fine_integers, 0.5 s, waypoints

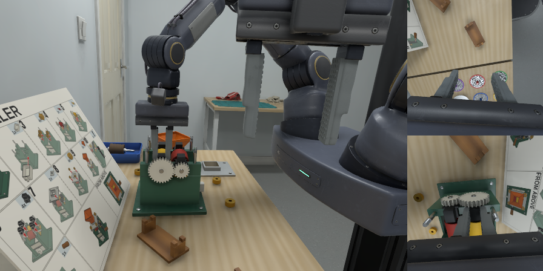R 488 -22 135, 0 0 -100, 100 -1 0, 17. L 374 331 292, 0 0 -100, -96 27 0, 60. Base. Camera 490 553 345, -16 -95 -27, -99 15 6
48755,-2168,13518,-22290,-22131,-72,1677,37363,33120,29227,18942,-25022,-11,5954,0,0,0

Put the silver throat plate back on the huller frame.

48726,-2096,13838,-22284,-22128,-85,2777,37359,33126,29234,18944,-25024,-19,5954,-4,-2,0
